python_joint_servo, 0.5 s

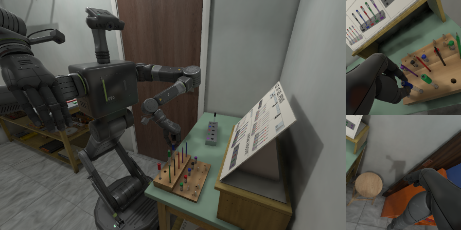R joints 107 79 -61 118 -90 99 -143, 370 -363 436, 0 0 -100, 100 0 0, 96, tips 15 -12 123, 21 106 124, 4 106 125, -13 107 122, -28 104 102. L joints 92 18 -111 122 47 -98 130, 394 51 123, 6 2 -100, -93 -36 -6, 0, tips 14 -35 124, 16 -58 125, 7 -44 70, -10 -40 62, -21 -39 56. Torso joints 296. Base. Camera 797 -464 589, -56 72 -42, 79 61 -2
right.servo_j([1.872, 1.385, -1.059, 2.054, -1.567, 1.724, -2.489])
right.gripper.move(0.096)
right.move_thumb(0.015, -0.012, 0.123)
right.move_index(0.021, 0.106, 0.124)
right.move_middle(0.004, 0.106, 0.125)
right.move_ring(-0.013, 0.107, 0.122)
right.move_little(-0.028, 0.104, 0.102)
left.servo_j([1.607, 0.311, -1.942, 2.128, 0.812, -1.711, 2.275])
left.gripper.move(0.000)
left.move_thumb(0.014, -0.035, 0.124)
left.move_index(0.016, -0.058, 0.125)
left.move_middle(0.007, -0.044, 0.070)
left.move_ring(-0.010, -0.040, 0.062)
left.move_little(-0.021, -0.039, 0.056)
torso.move(0.296)
base.move(0.000, 0.000, 0.000)

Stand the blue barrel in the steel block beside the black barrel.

right.servo_j([1.871, 1.385, -1.060, 2.056, -1.568, 1.722, -2.488])
left.servo_j([1.759, 0.363, -1.807, 2.198, 1.002, -1.773, 2.199])
left.move_thumb(0.017, -0.046, 0.120)
left.move_index(0.018, -0.048, 0.122)
left.move_middle(0.007, -0.044, 0.064)
left.move_ring(-0.010, -0.041, 0.058)
left.move_little(-0.021, -0.041, 0.052)
